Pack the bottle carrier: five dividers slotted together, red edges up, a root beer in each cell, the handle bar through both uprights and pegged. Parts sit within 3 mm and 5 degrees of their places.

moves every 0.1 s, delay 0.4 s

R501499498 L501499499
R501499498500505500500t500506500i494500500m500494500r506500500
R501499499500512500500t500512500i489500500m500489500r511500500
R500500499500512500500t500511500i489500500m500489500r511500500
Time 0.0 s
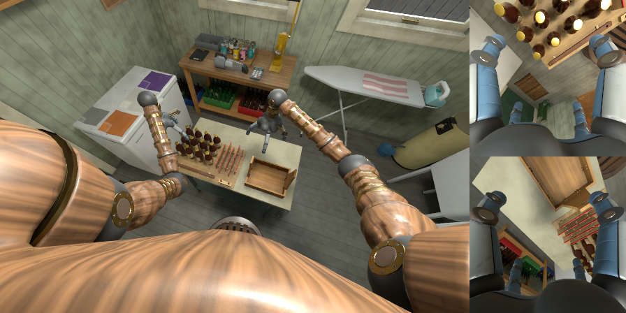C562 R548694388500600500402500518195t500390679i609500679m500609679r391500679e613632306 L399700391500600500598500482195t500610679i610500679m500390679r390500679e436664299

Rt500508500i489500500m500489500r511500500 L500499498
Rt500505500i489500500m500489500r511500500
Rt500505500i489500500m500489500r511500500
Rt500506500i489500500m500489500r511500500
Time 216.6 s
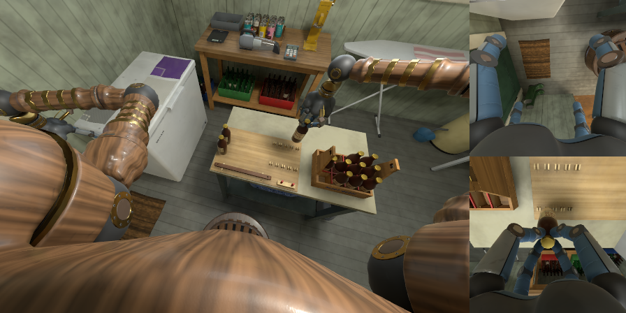C562 R597653378500600500449500586019t500481677i519500678m500520678r481500678e655545298 L316660343500600499589500546195t500610679i610500679m500390679r390500679e418599357

R549495476e515498467
R547498473e514499466
R546500470e512499467
R543505469e511502467
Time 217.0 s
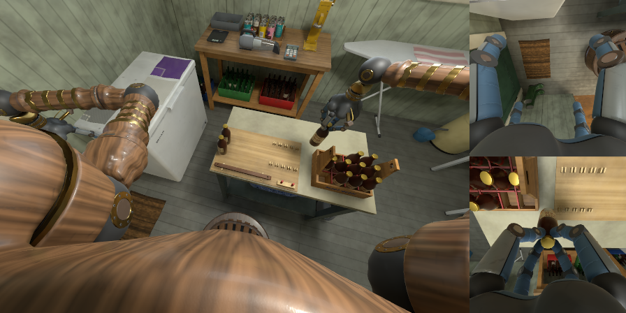C562 R620650370500600500449500586019t500481677i519500678m500520678r481500678e664543282 L316660343500600499589500546195t500610679i610500679m500390679r390500679e418599357

R539509471e509505471
R525513481e505509486
R511515491e502510498
R502510498e500507504
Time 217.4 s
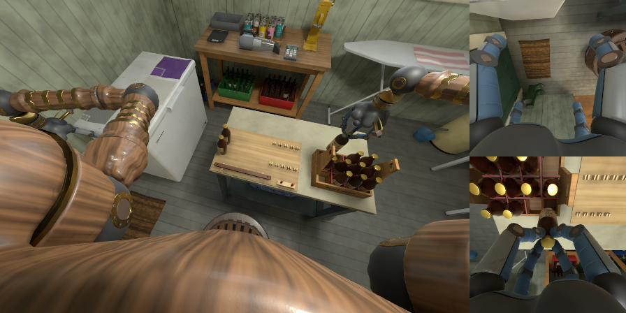C562 R638651360500600500449500586019t500481677i519500678m500520678r481500678e669542269 L316660343500600499589500546195t500610679i610500679m500390679r390500679e418599357

Re499502505
hold
hold
hold
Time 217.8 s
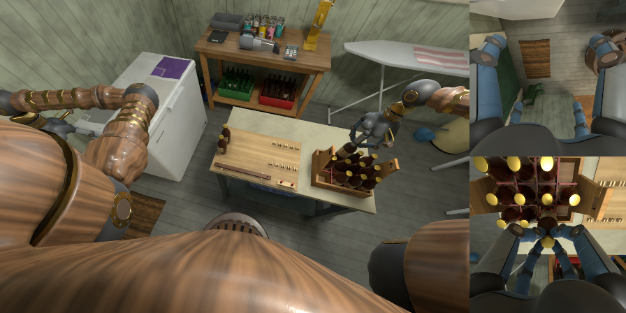C562 R648658354500600500449500586019t500481677i519500678m500520678r481500678e672545260 L316660343500600499589500546195t500610679i610500679m500390679r390500679e418599358

hold
R500506499
R500513499
R499517499
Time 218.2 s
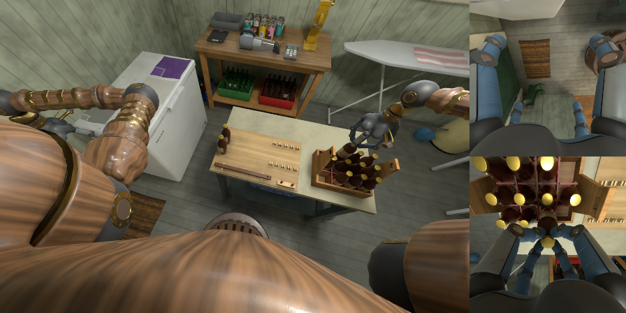C562 R648657354500600500449500586019t500481677i519500678m500520678r481500678e672545260 L316660343500600499589500546195t500610679i610500679m500390679r390500679e418599358

R499518499
R499519499e499513509
R499519499e499512508
R500519499e499513507
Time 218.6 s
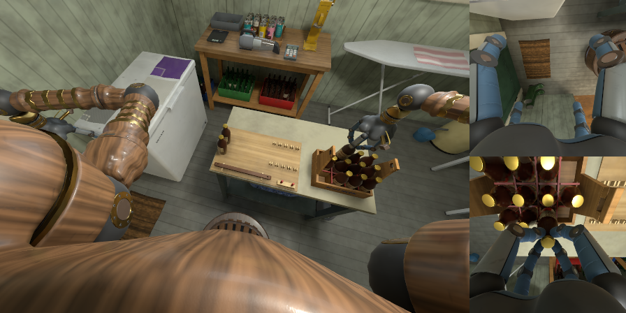C562 R648662354500600500449500586019t500481677i519500678m500520678r481500678e672547261 L316660343500600499589500546195t500610679i610500679m500390679r390500679e418599358

R500519498e499515507
R499516499e499513506
R500512498e499511505
R500506498e499507504
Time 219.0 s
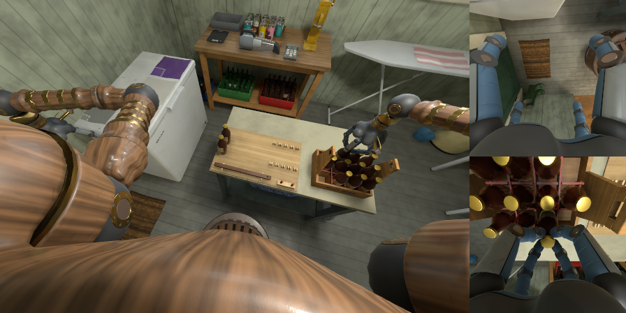C562 R648673354500600499449501586019t500481677i519500678m500520678r481500678e672554263 L316660343500600499589500546195t500610679i610500679m500390679r390500679e418599358

R499500499e499501504
hold
hold
R499498499
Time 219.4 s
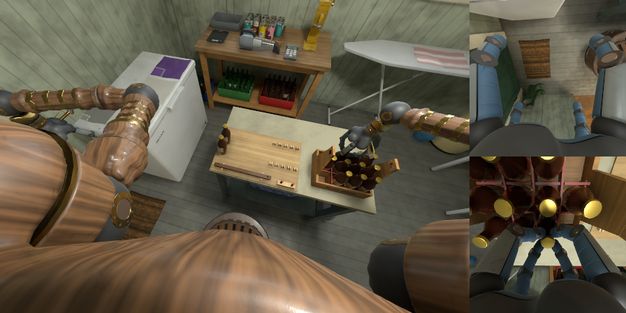C562 R648679353500600500449500586019t500481677i519500678m500520678r481500678e672559264 L316660343500600499589500546195t500610679i610500679m500390679r390500679e418599358

R499496499
R500496500
hold
R500499500
R500501499
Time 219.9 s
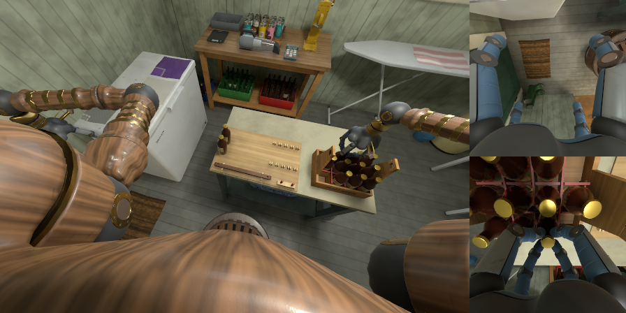C562 R648679353500600500449500586019t500481677i519500678m500520678r481500678e672558264 L316660343500600499589500546195t500610679i610500679m500390679r390500679e418599358

R499501499
hold
R499500499
hold
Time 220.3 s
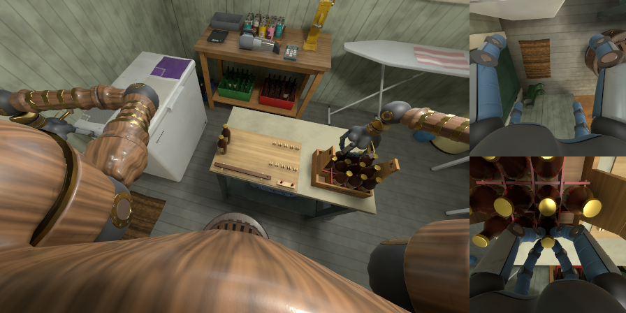C562 R648679354500600500449500586019t500481677i519500678m500520678r481500678e672558264 L316660343500600499589500546195t500610679i610500679m500390679r390500679e418599358

R500501499t500517490i473500483m500474484r527501483
Rt500506497i490500495m500491495r510500495
Rt500499500i501500500m500501500r499500500
Rt500499500i501500500m500501500r499500500
Rt500499500i501500500m500501500r499500500
Rt500498500i502500500m500502500r499500500
Rt500494500i507500500m500506500r494500500
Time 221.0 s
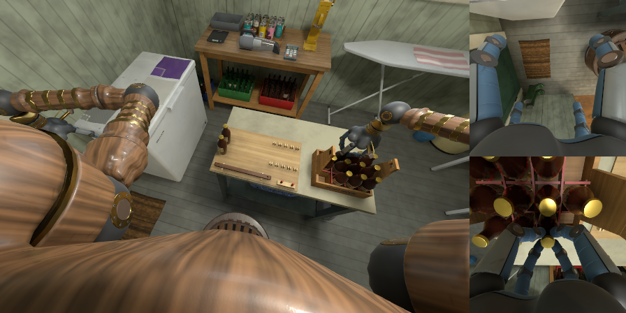C562 R648679354501600500449500586023t500479678i521500679m500521678r479500679e672559265 L316660343500600499589500546195t500610679i610500679m500390679r390500679e418599358

Rt500490500i510500500m500508500r490500499
Rt500493500i507500500r492500500
hold
Rm500502501r499500501
hold
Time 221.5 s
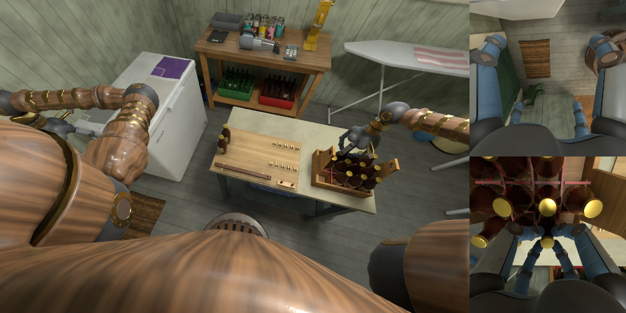C562 R648679354500600500449500586031t500474678i525500678m500525678r475500679e672559265 L316660343500600499589500546195t500610679i610500679m500390679r390500679e418599358

hold
Rt500500501
R500496499
R499487499
R499476499
R498463499e499477499
R495452500499500501500e497469502
